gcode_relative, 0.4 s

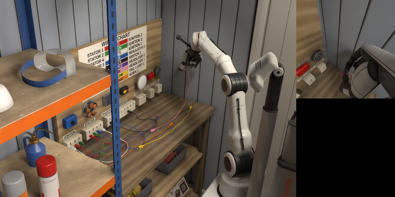R 619 -431 245, 39 17 -91, 26 -96 -7, 0, tips 24 53 154, 28 80 157, 10 64 89, -15 61 80, -31 60 72. Base. Camera -291 1284 1011, 50 -74 -45, -83 -56 1

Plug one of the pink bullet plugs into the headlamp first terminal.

G91 G1 X36.8 Y-18.4 Z-33.7 A1.9 B0.5 C-3.6 S0.0
